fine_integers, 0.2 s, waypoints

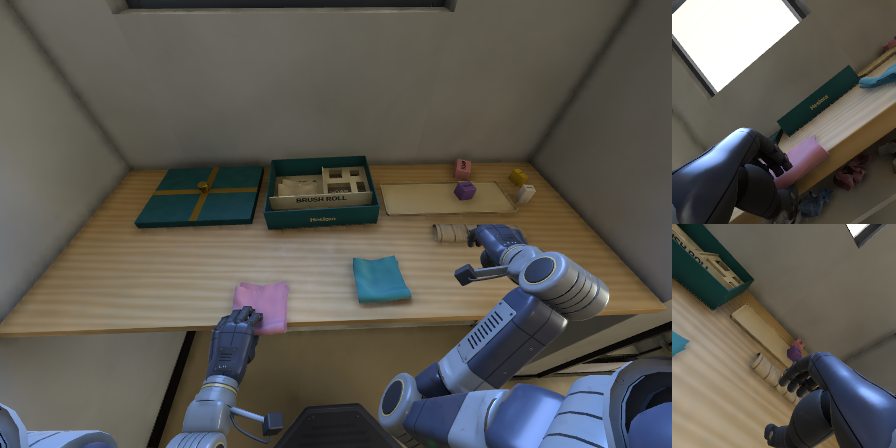R 417 -337 948, 24 -19 -95, 96 -7 26, 50, tips 15 14 125, 21 79 125, 4 80 125, -13 79 122, -27 82 109. L 328 162 845, 64 -5 -76, -76 6 -65, 18, tips 15 -31 125, 21 -63 126, 4 -64 126, -12 -62 122, -28 -63 109. Base. Camera 110 -4 1415, 67 -4 -74, -5 -100 0
41745,-33728,94848,20895,19055,740,5016,1478,1427,12454,2099,7929,12537,368,7956,12538,-1259,7924,12201,-2746,8180,10918,32840,16230,84524,-17468,18953,-6933,1782,1532,-3052,12462,2115,-6292,12606,414,-6377,12565,-1244,-6158,12203,-2777,-6328,10915,0,0,0

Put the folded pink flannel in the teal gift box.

41765,-33729,94844,20896,19057,733,5049,1488,1402,12454,2096,7949,12538,371,7966,12536,-1256,7943,12203,-2735,8142,10912,32598,16191,84701,-17470,18961,-6926,856,1584,-3916,12209,2064,-5525,12401,414,-6007,12415,-1244,-5563,12201,-2775,-5789,10915,-6,23,-1
